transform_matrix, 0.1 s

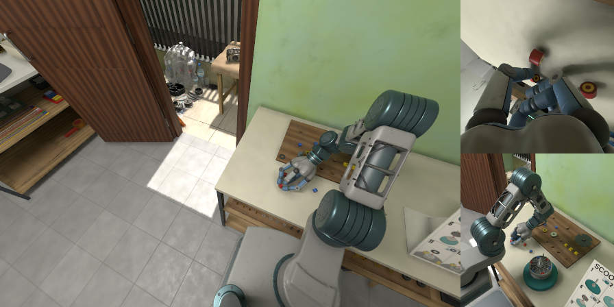R 394 110 818, -57 39 -72, -56 -83 0, 13, tips 0 -21 157, -15 0 130, 0 11 158, 23 0 97. Base. Camera 5 193 1542, 51 23 -83, 41 -91 0
matrix: 0.596 -0.564 -0.572 0.394 -0.407 -0.826 0.390 0.110 -0.693 0.001 -0.721 0.818; gripper: 0.013; thumb: 0.000 -0.021 0.157; index: -0.015 0.000 0.130; middle: 0.000 0.011 0.158; ring: 0.023 0.000 0.097
base: 0.000 0.000 0.000

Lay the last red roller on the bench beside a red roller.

matrix: 0.596 -0.564 -0.572 0.394 -0.407 -0.826 0.390 0.110 -0.692 0.000 -0.722 0.818; gripper: 0.027; thumb: 0.000 -0.031 0.157; index: -0.017 0.000 0.127; middle: 0.000 0.018 0.158; ring: 0.023 0.000 0.099
